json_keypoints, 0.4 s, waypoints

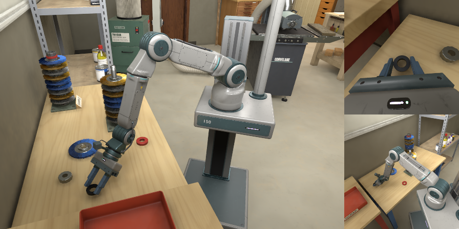R 589 -418 37, 71 -29 -64, -38 -93 -1, 47. Base. Camera 1102 27 730, -82 -23 -52, -28 96 1
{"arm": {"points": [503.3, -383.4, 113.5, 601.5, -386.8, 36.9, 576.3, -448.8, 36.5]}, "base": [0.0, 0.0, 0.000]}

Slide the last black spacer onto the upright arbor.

{"arm": {"points": [384.8, -411.6, 200.7, 482.2, -420.0, 125.6, 460.8, -472.8, 125.3]}, "base": [0.1, 0.0, 0.000]}
